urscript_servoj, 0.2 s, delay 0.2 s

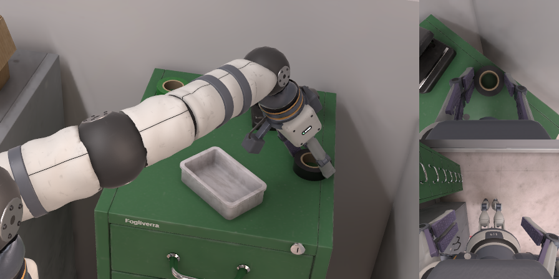R joints 154 8 92 86 -44 -100 84, 280 27 185, 0 0 -100, 0 -100 0, 120. L joints 129 19 -70 44 68 -57 -22, 539 635 29, 41 34 -85, 64 -77 0, 61. Torso joints 404. Camera 467 -279 736, -9 79 -61, 99 16 6
servoj([2.6931, 0.1310, 1.6113, 1.4963, -0.7664, -1.7472, 1.4578]) # right
rq_move(0) # right
servoj([2.2487, 0.3303, -1.2229, 0.7618, 1.1892, -0.9953, -0.3834]) # left
rq_move(126) # left
set_torso([0.404])

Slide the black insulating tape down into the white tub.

servoj([2.6935, 0.1317, 1.6115, 1.4974, -0.7661, -1.7470, 1.4583]) # right
servoj([2.2647, 0.3356, -1.2346, 0.7397, 1.1738, -1.0192, -0.3661]) # left
rq_move(149) # left
